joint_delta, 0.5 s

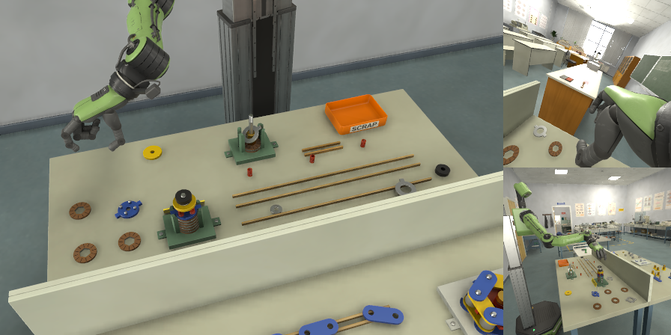R joints 19 54 70 -80 88, 458 -702 1081, 17 -28 -94, -17 -95 26, 37, tips 15 11 113, 15 83 114, 7 44 74, -10 40 66. Torso joints 855. Base. Camera 1231 -737 1749, -61 32 -72, 47 88 -1

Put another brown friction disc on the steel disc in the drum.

R504501501496497499t500500500i500500500m500500499r500500500 T442 B500500500
